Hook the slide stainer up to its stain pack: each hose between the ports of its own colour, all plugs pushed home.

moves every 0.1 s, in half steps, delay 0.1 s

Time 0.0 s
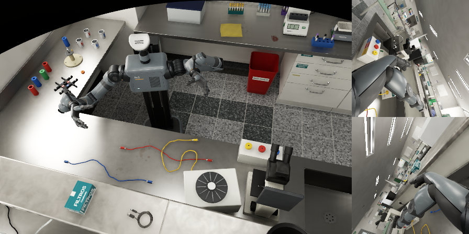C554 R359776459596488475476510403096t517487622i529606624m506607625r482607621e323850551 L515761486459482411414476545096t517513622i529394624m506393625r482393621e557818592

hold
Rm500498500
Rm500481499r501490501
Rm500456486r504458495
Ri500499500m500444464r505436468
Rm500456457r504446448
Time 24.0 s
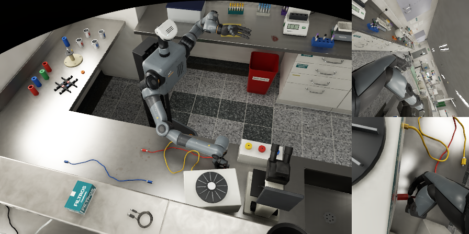C554 R553861410555574462432567531000t517535608i525557610m506544575r487540567e466811453 L588742577545482413412476459096t517513622i529394623m506393625r482393621e530799675

Rt503514491i499482489
Rm500500497r500500497
R502496499t503514493m500500497r500500497
R504494499m500500497r500500497
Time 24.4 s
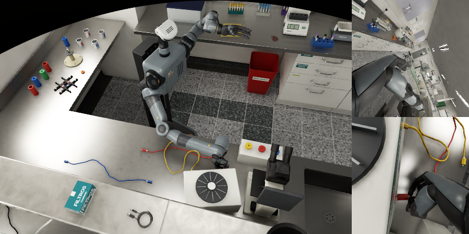C554 R553861410555574462432566532000t517536607i524553608m506544572r487540564e466811453 L588742577545482413412476459096t517513622i529394623m506393625r482393621e530799675

R505494496t503515492i499484490m500500497r500500497
R501496492497500500500m500500497r500500497
R500496487497502500500
R499498483m500500497r500501497 L500500497
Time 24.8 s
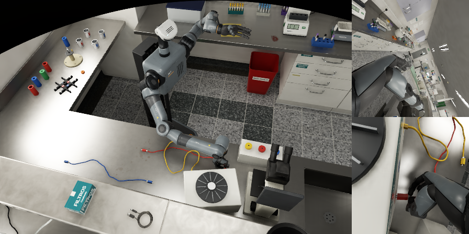C554 R553861410555574462432566532000t517537607i525553609m506544568r487540560e466811453 L588742577545482413412476459096t517513622i529394623m506393625r482393621e530799675

R498498478
R498498474497500500500
R498498471m500501498r500501499
R496500472497502500500 L500500490
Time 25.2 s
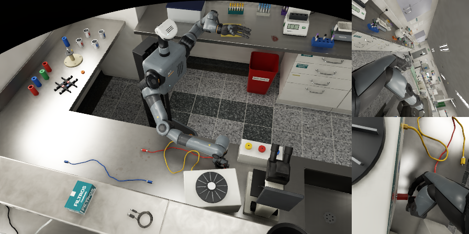C554 R553861409555574461432566532000t517537607i525553609m506544565r487541557e466811453 L588742578546482413412476459096t517513622i529394623m506393625r482393621e530799675

hold
hold
R498500474
hold
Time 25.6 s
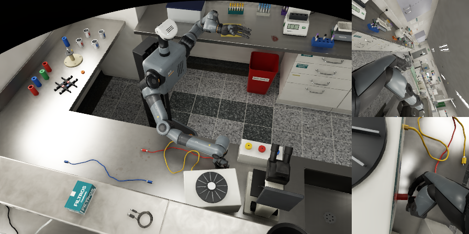C554 R553861409554574460433567532000t517537607i525553609m506545564r487542557e466810453 L588742578546482413412476459096t517513622i529394623m506393625r482393621e530798675

hold
R498500481
R499500488500498500500
R500500497
R501500504500498500500 L499498496
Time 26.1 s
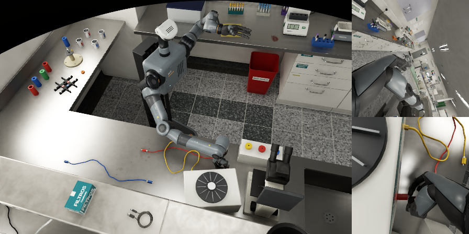C554 R553861409555574461432567532000t517537607i524553609m506545564r487542557e466811453 L588742577545482413412476459096t517513622i529394623m506393625r482393621e530798675

R501500507500498500500
R502500509 L500500503
R503498510
Rt503517491i499484489r500501499 L499500506
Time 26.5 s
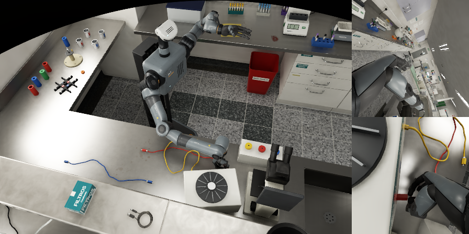C554 R553861409555574461432566532000t517536608i524552609m506545564r487542557e466811453 L588742576545482413412476459096t517513622i529394623m506393625r482393621e530799675

hold
R503498510 L499500506
hold
R502498506
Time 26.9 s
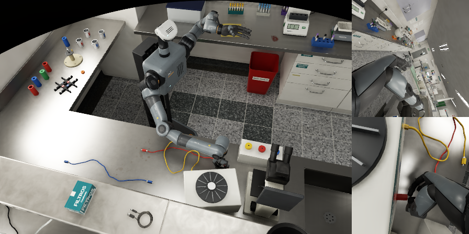C554 R553861409555574461432566532000t517536608i524552609m506545564r486543556e466811453 L588742576545482413412476459096t517513622i529394623m506393625r482393621e530799675

R498498501500500500500i499484488
R498498501t502511494i499491493m500499502r500499503 L500500503
Rt501499498i501505498m500500506r500497506
R498498501500500500500t500490500i501515500m500498509r500498506 L499498498
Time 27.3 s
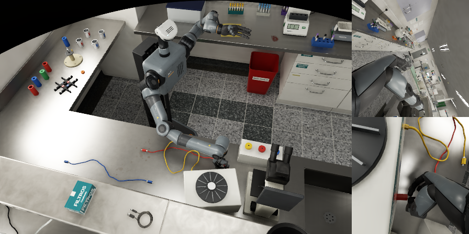C554 R553861409555574461432566532000t517536608i524552609m506545565r487542557e466811453 L588742577545482413412476459096t517513622i529394623m506393625r482393621e530799675

Rt500487501i501516500m500499509r500499506
Rt500488501i501513501m500500505r500500506
Rt500495500i500505500m500501503 L500500500
R499500498i500501500
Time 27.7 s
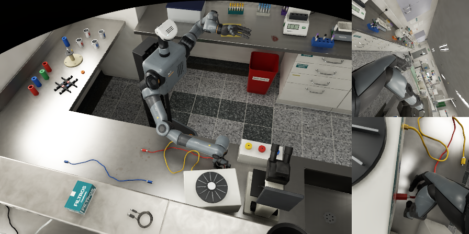C554 R553861409555574461432566532016t517524608i526569609m506544574r487540566e466811453 L588741577546482413412476459096t517513622i529394623m506393625r482393621e530799675

R497498500t500501500i500499500
R487484510
R479468519 L500500500
R483456518 L500500503
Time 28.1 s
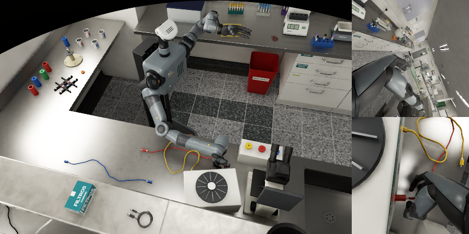C554 R551858410555574461432566532015t517524608i526568609m506544575r487540567e464811453 L588742577545482413412476459096t517513622i529394623m506393625r482393621e530798675

R492456509
R500472503
hold
R502500499
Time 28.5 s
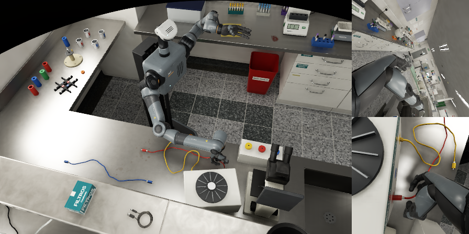C554 R549851412555574461432566532015t517524608i526568609m506544575r487540567e461809451 L588742577545482413412476459096t517513622i529394623m506393625r482393621e530799675

hold
E498500
E484502
E456505
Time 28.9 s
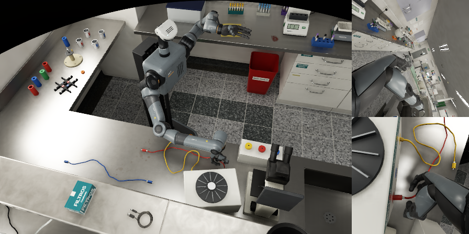C554 R549851412555574461432566532015t517524608i526568609m506544575r487540567e461809451 L588742577545482413412476459096t517513622i529394623m506393625r482393621e530799675

E422509
E390512
E368515
E358516
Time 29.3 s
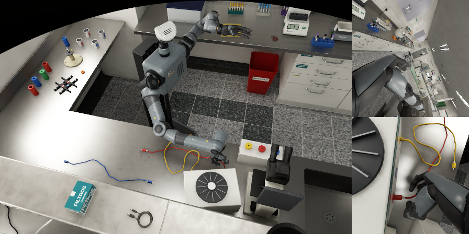C554 R550851412555574461432566532015t517524608i526568609m506544575r487540567e462809451 L588742577545482413412476459096t517513622i529394623m506393625r482393621e530799675

E361516
E378514
E406510
E441506
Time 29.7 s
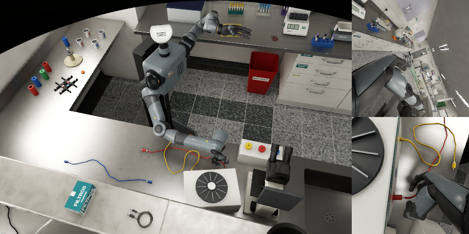C554 R550851412555574461432566532015t517524608i526568609m506544575r487540567e462809451 L588742577545482413412476459096t517513622i529394623m506393625r482393621e530799675

hold
hold
hold
hold
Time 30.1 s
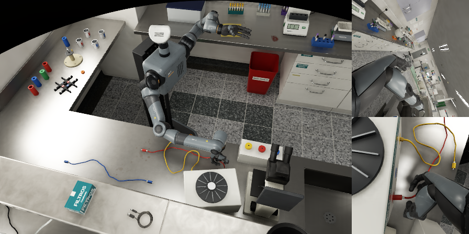C554 R550851412555574461432566532015t517524608i526568609m506544575r487540567e462809451 L588742577545482413412476459096t517513622i529394623m506393625r482393621e530799675

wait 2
R475482498500498498500
R450466494501492496500e445504489
R424462492501484492500
R407466491500476488500
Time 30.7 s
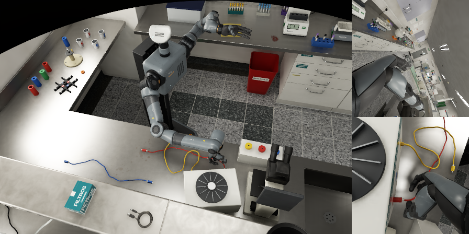C554 R543847412558573464433568529015t517524608i526568609m506544575r487540567e450809449 L588742577545482413412476459096t517513622i529394623m506393625r482393621e530799675

R399474492500470486500 L496498499
R400482496497468484500
R402490498493468485500e374492523
R405494499492468487500e382490531
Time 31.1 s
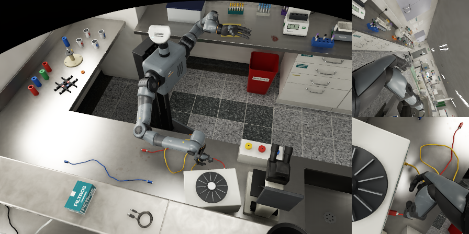C554 R522841411572565477436576513015t517524608i526568609m506544575r487540567e422808451 L588741576545482413412476459096t517513622i529394623m506393625r482393621e530799675

R407498499488468490500e389484538
R407502499487468492500e396484545
R407506499483468495500e403490554
R409508499481470495500
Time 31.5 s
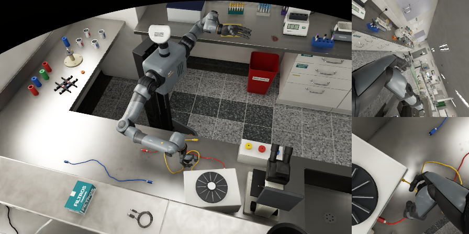C554 R504841411580558488441580494015t517524608i526568609m506544575r487540567e405805457 L588742577545482413412476459096t517513622i529394623m506393625r482393621e530799675

R413510498479472497500
R413512498478472502500
R415514500476474504500
R419514499475476506500
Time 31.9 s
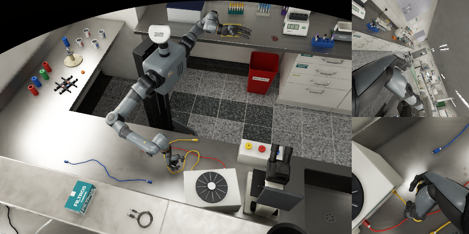C554 R485842411583556498447579469015t517524608i526568609m506544575r487540567e388806471 L588741577545482413412476459096t517513622i529394623m506393625r482393621e530799675

R425516498473476510500
R429516497474476512500
R433518497476478512500
R435518496476480514500
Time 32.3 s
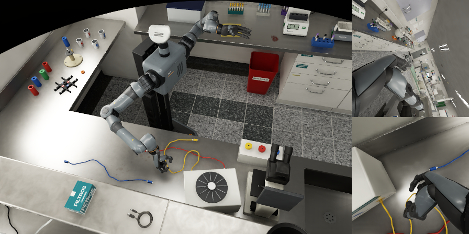C554 R468845411579561502450567445015t517524608i526568609m506544575r487540567e378806484 L588741577545482413412476459096t517513622i529394623m506393625r482393621e530799675

R437518496474480516500
R441520495475480518500
R444522495477482520500
R448524494477482520500e488502536
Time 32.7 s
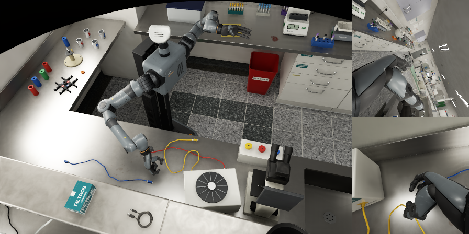C554 R454850410572570501453549427015t517524608i526568609m506544575r487540567e372806495 L588742577545482413412476459096t517513622i529394623m506393625r482393621e530799675

R450526492477482520500e494522539
R450528490477484522500e498522535
R453532487478484524500e496508525
R457538485480484524500e501514520
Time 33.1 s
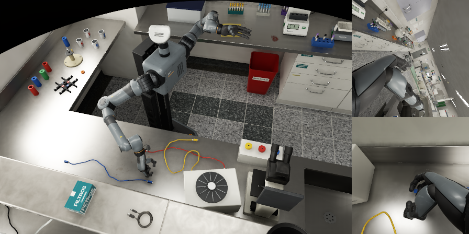C554 R442856408560580497458529414015t517524608i526568609m506544575r487540567e371808502 L588742577545482413412476459096t517513622i529394623m506393625r482393621e530799675

R462544480481486523500e509530517
R470550477485488521500e511528506
R482546477490494514500
R493536479495498507500
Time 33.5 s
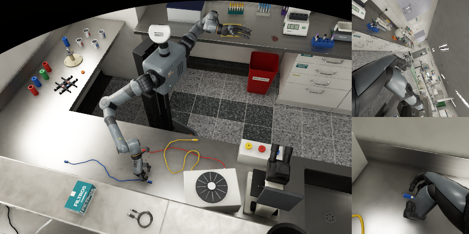C554 R434865404546588492465510407015t517524608i526568609m506544575r487540567e372813505 L588741577545482413412476459096t517513622i529394623m506393625r482393621e530799675

R500518488
hold
R500500500
hold
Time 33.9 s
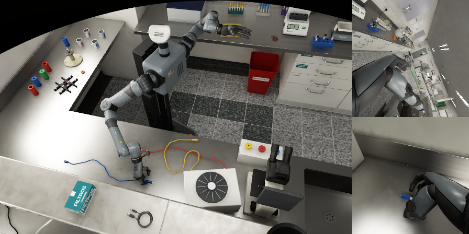C554 R433870401544589490466506406015t517524608i526568609m506544575r487540567e373814504 L588742577545482413412476459096t517513622i529394623m506393625r482393621e530799675

R500502498
R502516489
R505530481500502500500
R505534481500504500500
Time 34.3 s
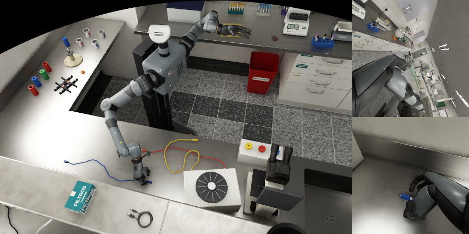C554 R433872400544589490466506406015t517524608i526568609m506544575r487540567e374815503 L588742577545482413412476459096t517513622i529394623m506393625r482393621e530799675

R504532487
R501528494
R502522498
R500512502
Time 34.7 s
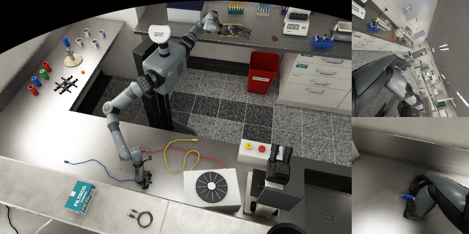C554 R434879397544589489464506407015t517524608i526568609m506544575r487540567e376818500 L588742577545482413412476459096t517513622i529394623m506393625r482393621e530799675

hold
Rt499503501i499495500
hold
hold
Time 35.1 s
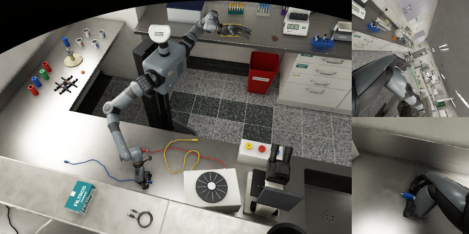C554 R434879397544589489464506407013t518526607i526567609m506544575r487540567e376818500 L588742577545482413412476459096t517513622i529394623m506393625r482393621e530799675

Rt499503501i499495500
Ri500495500
Rt499503501i500495500
Rt499503501i500495500
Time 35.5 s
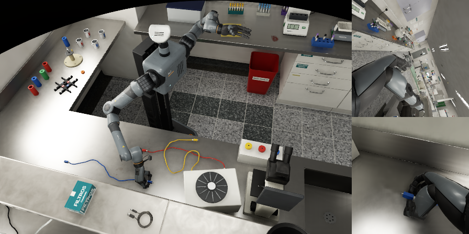C554 R434879397544589489464506407008t518528607i525561609m506544575r487540567e376818500 L588742577545482413412476459096t517513622i529394623m506393625r482393621e530799675

Rt499500500i500498499m500500499
Rt499503499i500496497m500500498r500500498
Rt500506498i500494496m500500497r500500497
R498510498m500500497
